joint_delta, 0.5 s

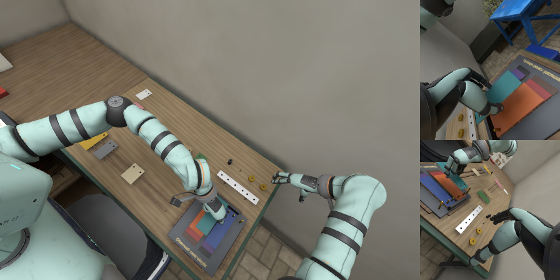R joints 75 69 -46 56 160 -121 -40, 554 -383 1025, 0 0 -100, 0 100 0, 81, tips 13 -10 103, 18 89 104, 3 90 105. L joints 99 8 -75 84 100 -60 23, 354 -241 954, -1 0 -100, 0 100 0, 25, tips 13 -13 104, 13 -64 105, 6 -37 53. Torso joints 224. Base. Camera 220 -240 1599, 47 24 -85, 61 -79 11

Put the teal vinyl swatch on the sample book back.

R501500500501500500501500t500500500i500500500m500500500 L525402463338537563404485t501484497i501516497m500500500 B500500500
